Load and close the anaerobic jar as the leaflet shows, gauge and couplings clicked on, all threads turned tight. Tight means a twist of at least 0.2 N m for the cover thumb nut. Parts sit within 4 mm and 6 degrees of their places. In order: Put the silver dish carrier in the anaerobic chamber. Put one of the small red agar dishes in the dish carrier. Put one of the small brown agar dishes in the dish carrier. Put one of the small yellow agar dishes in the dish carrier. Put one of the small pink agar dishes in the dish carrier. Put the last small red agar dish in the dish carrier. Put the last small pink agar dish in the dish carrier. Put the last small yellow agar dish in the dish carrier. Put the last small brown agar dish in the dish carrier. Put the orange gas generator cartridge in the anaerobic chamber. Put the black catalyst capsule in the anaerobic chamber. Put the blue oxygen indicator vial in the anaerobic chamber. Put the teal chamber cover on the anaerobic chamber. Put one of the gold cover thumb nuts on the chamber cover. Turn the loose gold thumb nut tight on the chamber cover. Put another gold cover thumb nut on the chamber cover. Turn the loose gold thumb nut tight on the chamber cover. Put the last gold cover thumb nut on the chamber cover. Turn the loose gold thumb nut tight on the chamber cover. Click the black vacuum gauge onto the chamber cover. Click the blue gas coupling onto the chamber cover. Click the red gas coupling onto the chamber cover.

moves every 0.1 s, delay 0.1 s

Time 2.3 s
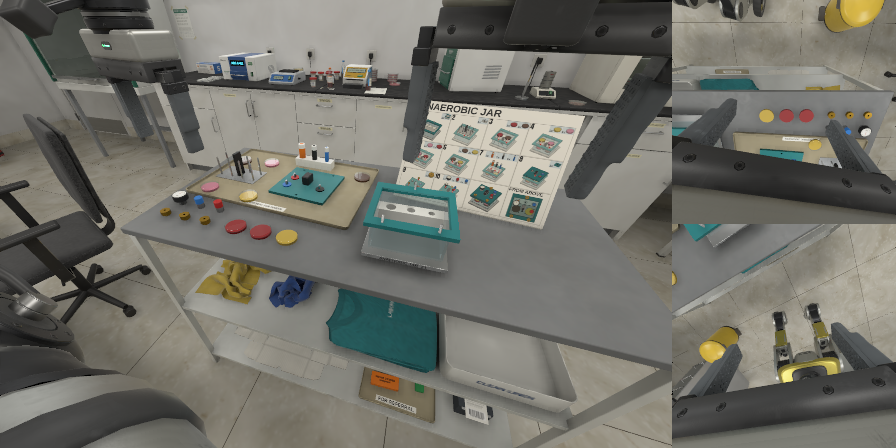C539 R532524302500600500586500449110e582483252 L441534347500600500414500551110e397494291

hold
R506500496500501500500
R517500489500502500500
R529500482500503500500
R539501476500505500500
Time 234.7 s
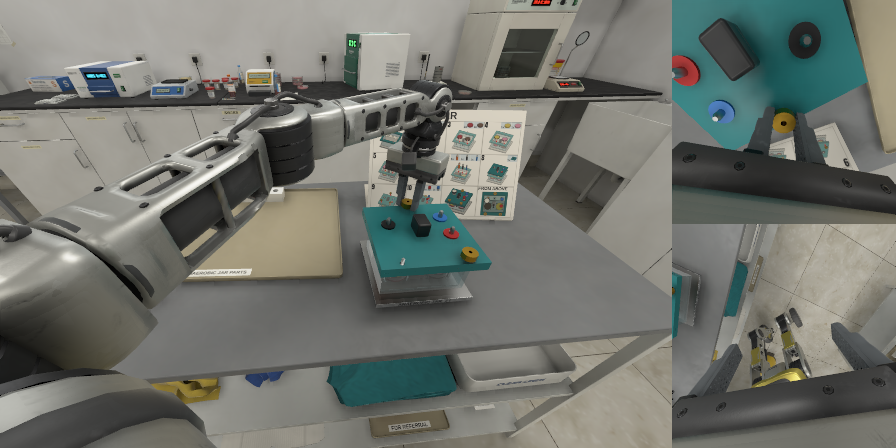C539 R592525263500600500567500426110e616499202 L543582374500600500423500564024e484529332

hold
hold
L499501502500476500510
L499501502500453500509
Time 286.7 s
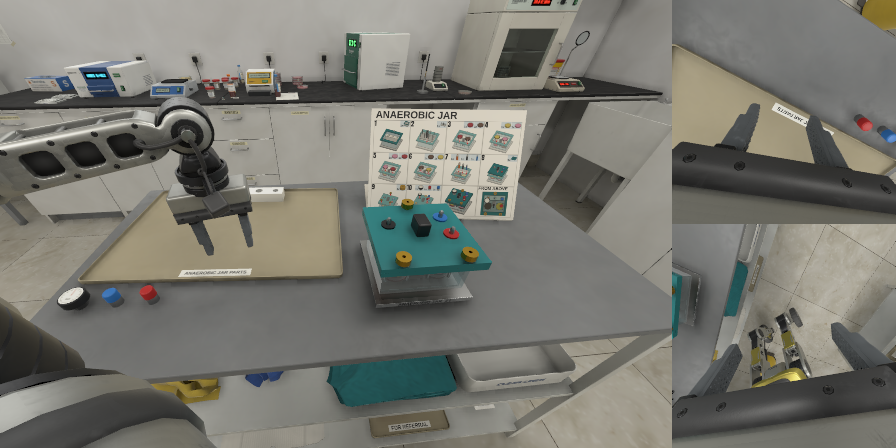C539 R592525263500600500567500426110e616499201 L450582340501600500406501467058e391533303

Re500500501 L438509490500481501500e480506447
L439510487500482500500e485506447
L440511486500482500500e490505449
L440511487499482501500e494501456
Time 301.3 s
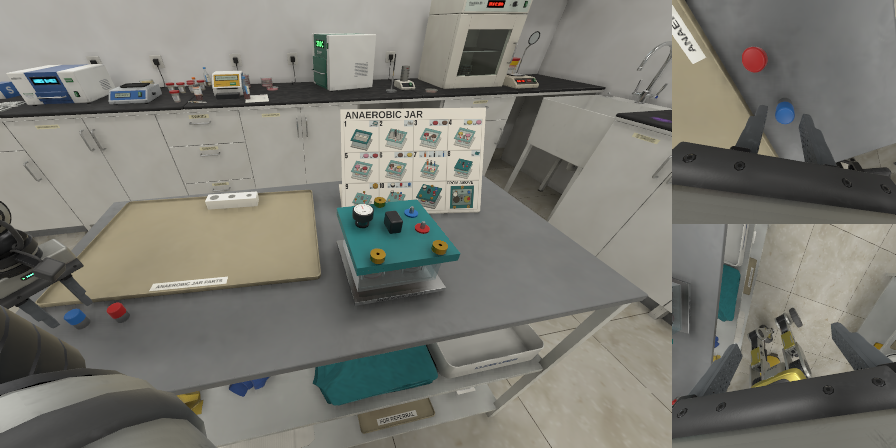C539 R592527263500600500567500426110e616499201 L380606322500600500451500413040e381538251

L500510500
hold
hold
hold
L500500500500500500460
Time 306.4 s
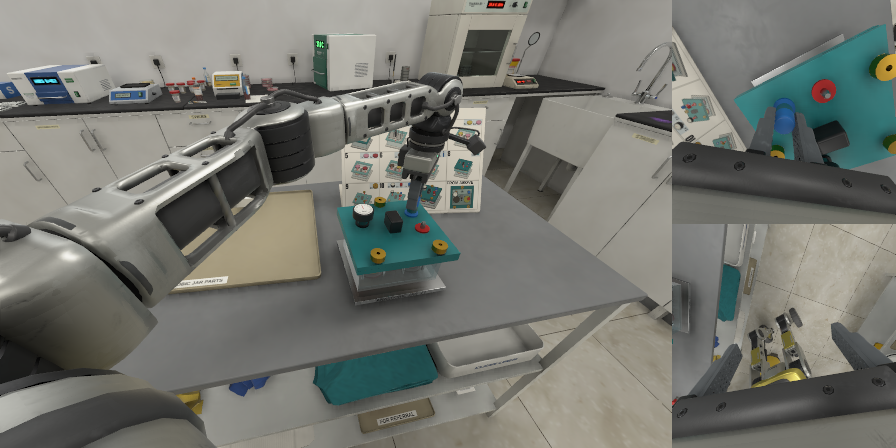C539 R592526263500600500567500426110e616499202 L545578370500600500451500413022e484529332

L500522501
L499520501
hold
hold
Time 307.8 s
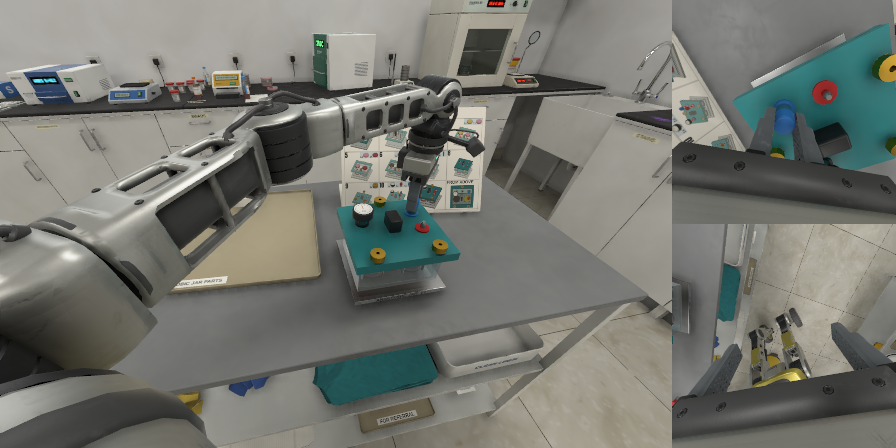C539 R592526263500600500567500426110e616499201 L544579370500600500451500413022e483529332

hold
hold
hold
hold
L500490500
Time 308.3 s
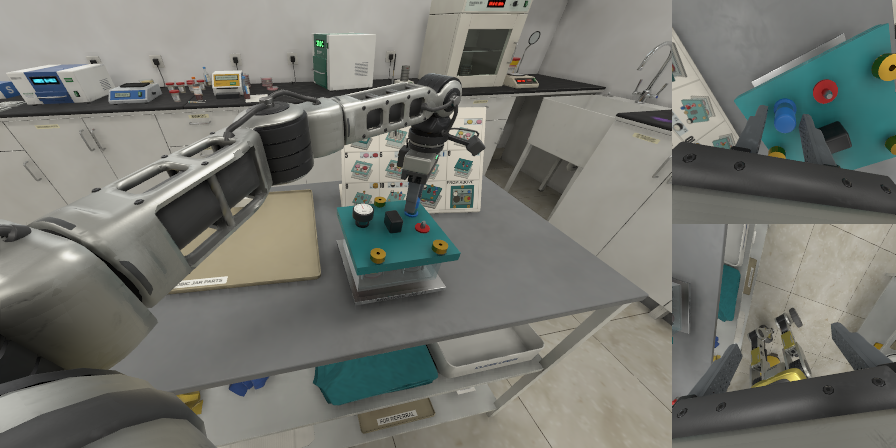C539 R592526263500600500567500426110e616499201 L544579370500600500451500413040e483529332

L498479499
L487477495
L473483491
L458490488
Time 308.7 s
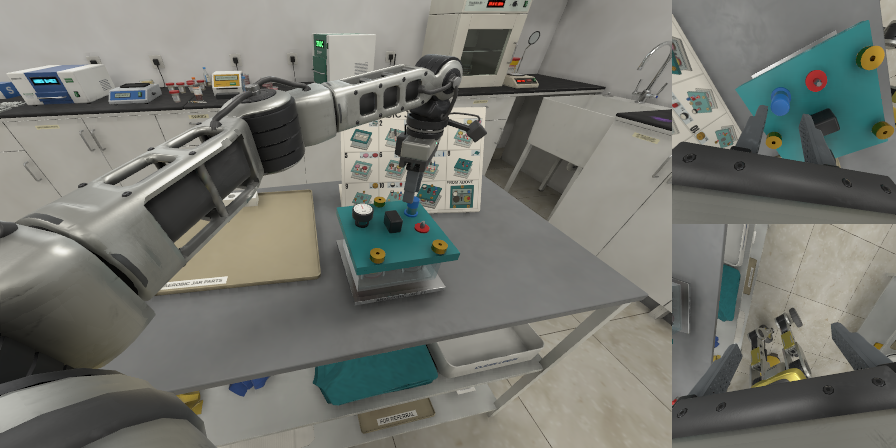C539 R592526263500600500567500426110e616499201 L541571369500600500451500413040e480526333

L447495484
L442500481
L441503481
L441505481
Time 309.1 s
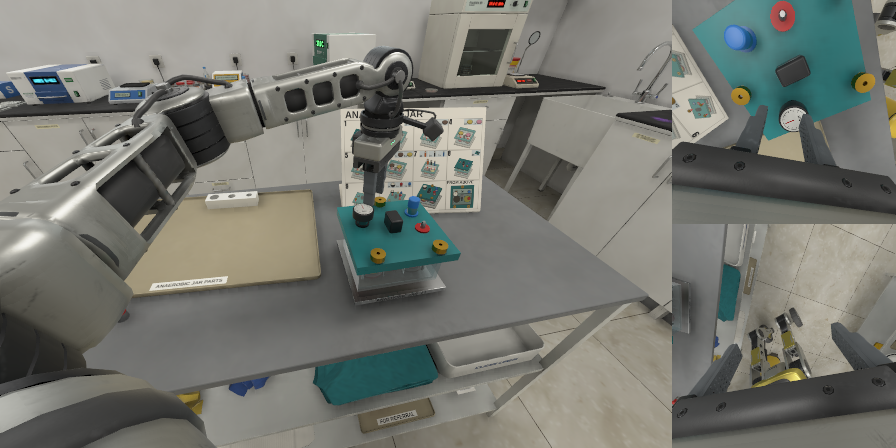C539 R592526263500600500567500426110e616499201 L518569362501600500451501413040e454526338

L441506482
L440507483
L440508484e444502477
L441510485
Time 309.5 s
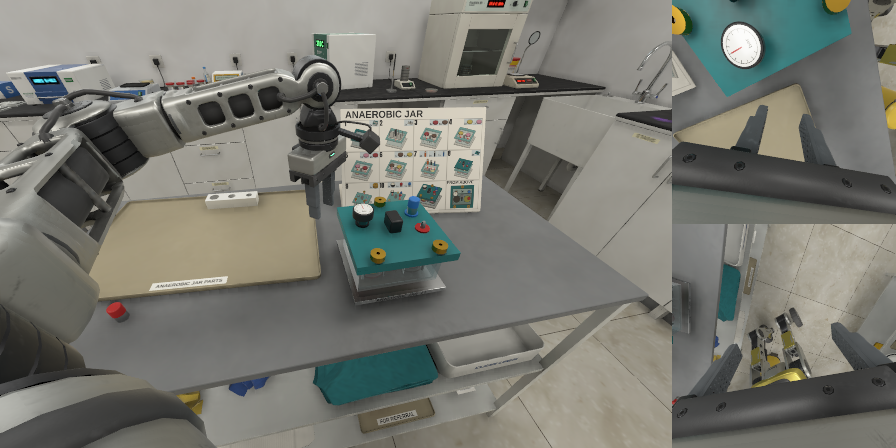C539 R592526263500600500567500426110e616499201 L495571356501600500451501413040e428529333

L441510486
L440510486
L440511486500500501500
L441511486
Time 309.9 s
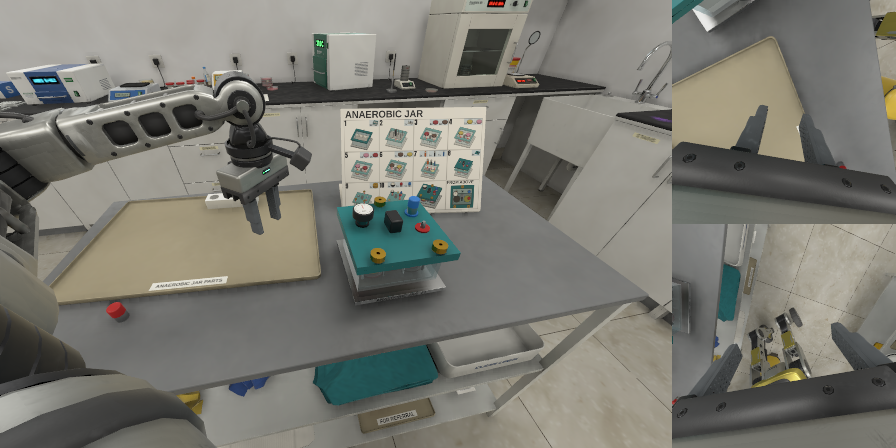C539 R592526263500600500567500426110e616499201 L469575350501600500451500413040e404531319

L442511485
L443512483
L443513481
L444513478
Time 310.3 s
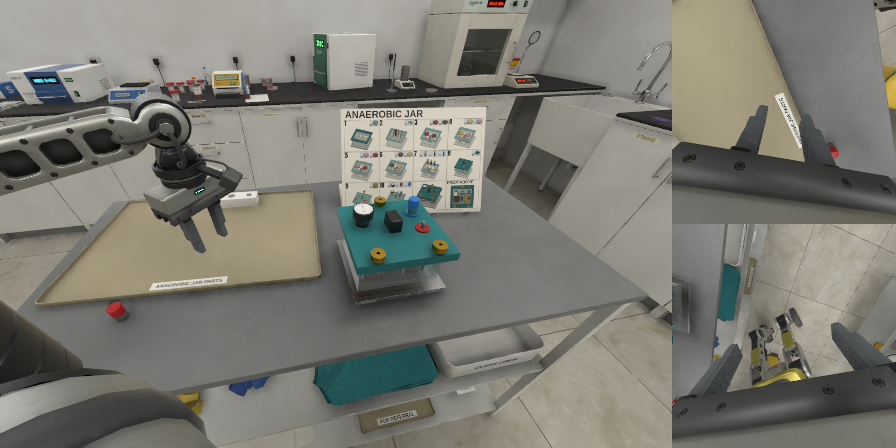C539 R592526263500600500567500426110e616499201 L441581342500600500451500413040e388532298

Re500499500 L445514477e484502443
L446516476e489503445
L447518477e493501448
L448521478e498499455
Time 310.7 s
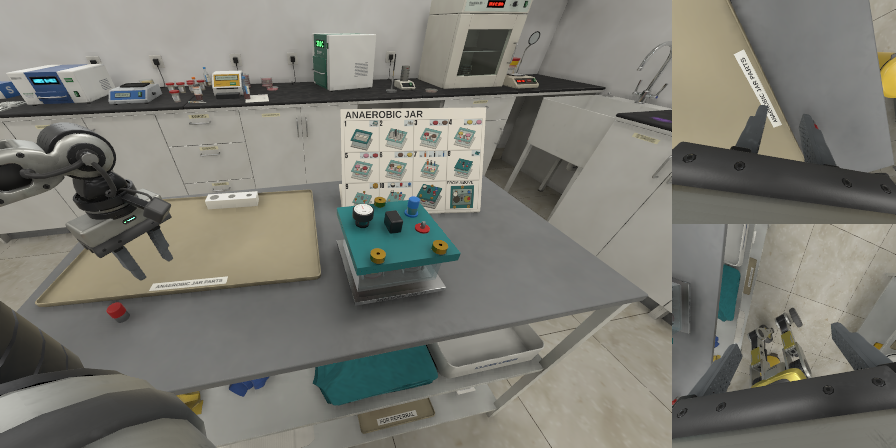C539 R592526263500600500567500426110e616499201 L417588332500600500451500413040e380533273

L452522481e500499462
L464522486e501500476
L478520492e500501488
L490512497e502502497
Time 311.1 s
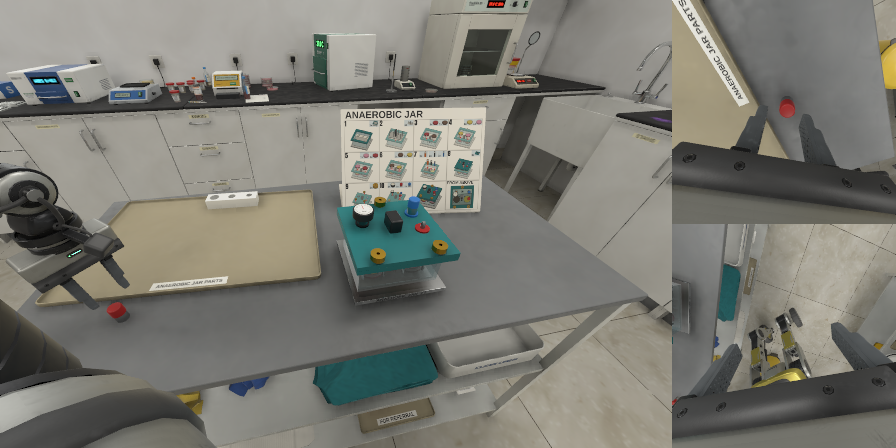C539 R592526263500600500567500426110e616499201 L399597325500600500451500413040e380533257

hold
hold
hold
L501512501
L500524501
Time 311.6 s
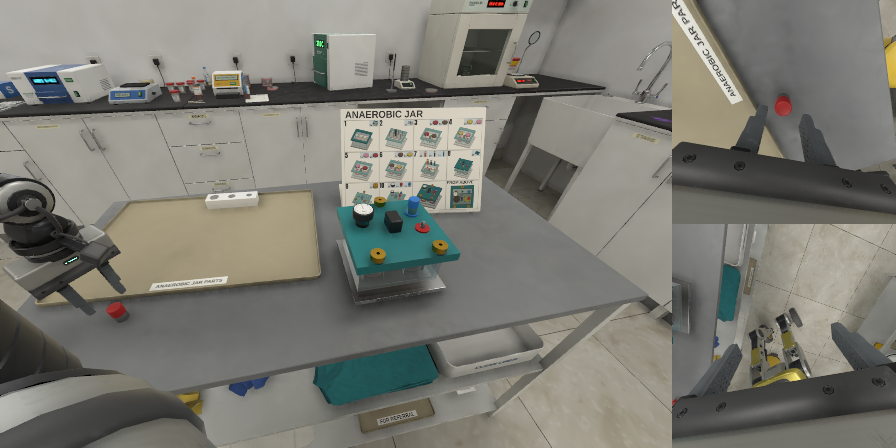C539 R592526263500600500567500426110e616499201 L397599325500600500451500413040e380533255

L500525501
L500518500
L500509500e500503501
L500503500e500504499
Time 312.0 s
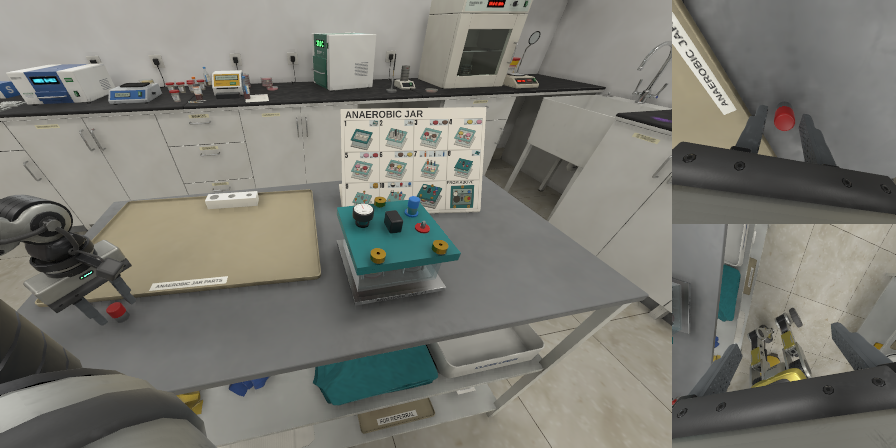C539 R592526263500600500567500426110e616499201 L397608325500600500451500413040e380534258

hold
hold
L500499500500500500460
hold
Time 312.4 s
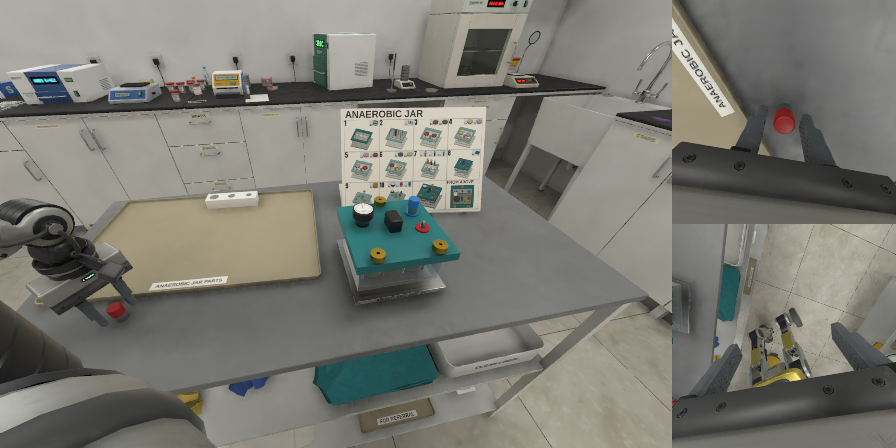C539 R592526263500600500567500426110e616499201 L397609325500600500451500413040e380534258

hold
hold
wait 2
L505489501
L514478503
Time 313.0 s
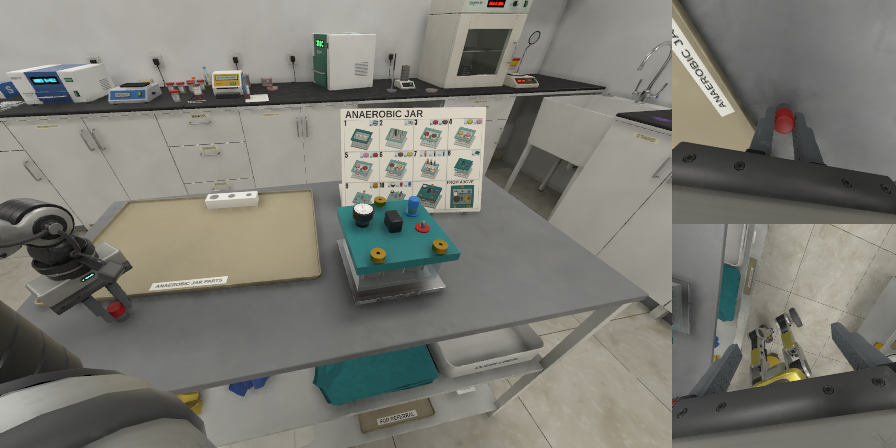C539 R592526263500600500567500426110e616499201 L397609325500600500451500413022e380534258

L530471508
L544469514e499501526
L552471518e500503538
L555474520e503502547
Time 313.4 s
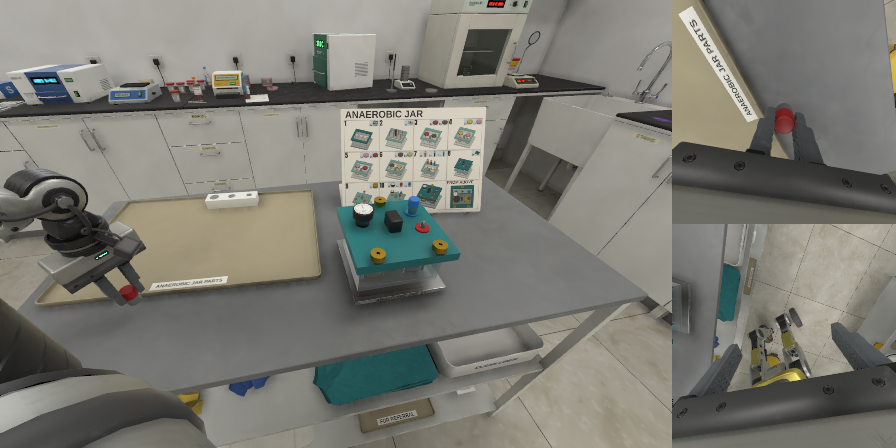C539 R592526263500600500567500426110e616499201 L409598328500600500451500413022e380533263

L556477521e507500553
L557478521e513499558
L558480520
L559482518
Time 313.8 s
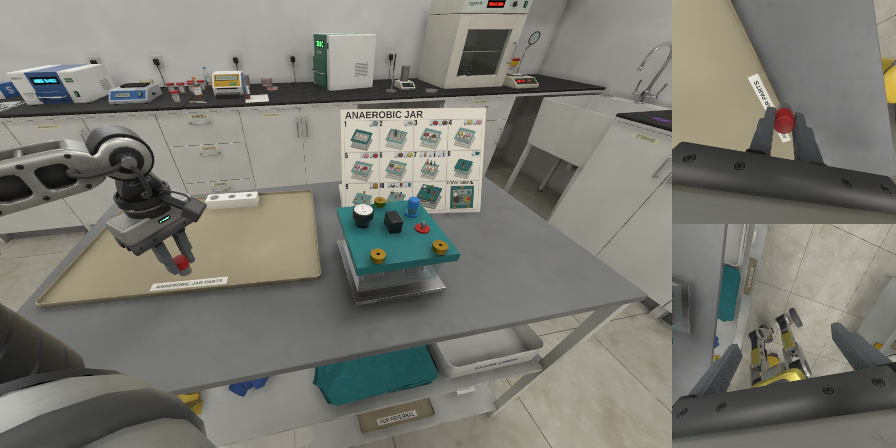C539 R592527263500600500567500426110e616499201 L434587337499600500451500413022e383534286

L560482515
L561482512
L562483509
L562484507
